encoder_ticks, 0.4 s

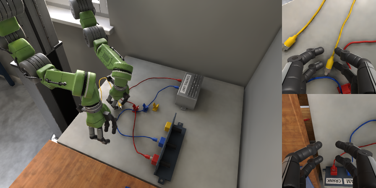R joints 13 -30 72 71 137 124 34, 476 -290 115, 21 -5 -98, 2 100 -5, 28, tips 18 -22 147, 18 22 146, -18 22 147, -18 -22 146. L joints -37 3 44 49 129 141 49, 396 -57 21, -22 10 -97, 41 91 0, 22, tips 18 19 146, 18 -19 146, -18 -19 146, -18 19 146. Torso joints 790. Base. Camera 744 -602 773, -25 63 -73, 92 39 1
2197,1705,2863,2853,3605,3457,2439,28,18,-22,147,18,22,146,-18,22,147,-18,-22,146,1627,2077,2552,2607,3513,3651,2607,22,18,19,146,18,-19,146,-18,-19,146,-18,19,146,790,0,0,2048

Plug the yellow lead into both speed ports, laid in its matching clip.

2197,1705,2859,2855,3609,3452,2442,28,18,-22,147,18,22,147,-18,22,146,-18,-22,146,1618,2025,2570,2659,3531,3599,2611,22,18,19,146,18,-19,146,-18,-19,146,-18,19,146,793,0,0,2048
